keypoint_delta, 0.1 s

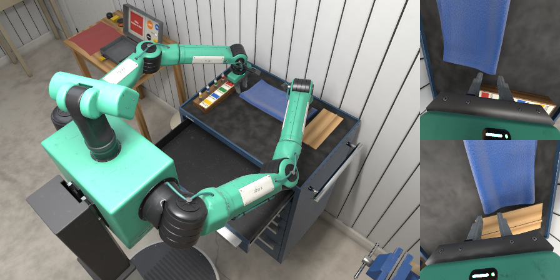R 300 1152 984, 10 99 10, 70 -14 70, 34. L 69 1152 1197, 9 99 10, -70 13 -70, 35. Base. Camera 2175, -5 79 61, 100 7 0

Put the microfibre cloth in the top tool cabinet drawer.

R500503500 L500503500 B500500500
